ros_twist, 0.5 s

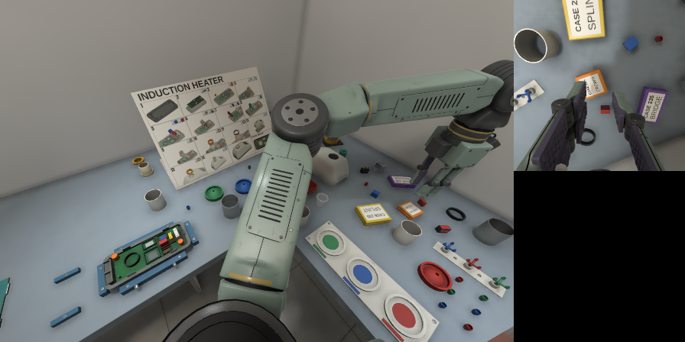R 416 -541 102, -1 1 -100, 96 -29 -1, 30. Base. Camera 234 -27 468, 69 -24 -68, -32 -95 0

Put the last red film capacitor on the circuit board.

twist: {linear: {x: -0.014, y: -0.102, z: -0.038}, angular: {x: 0.00, y: -0.01, z: -0.06}}
gripper: {position: 0.030}
cmd_vel: {linear: {x: 0.000, y: 0.000}, angular: {z: 0.000}}
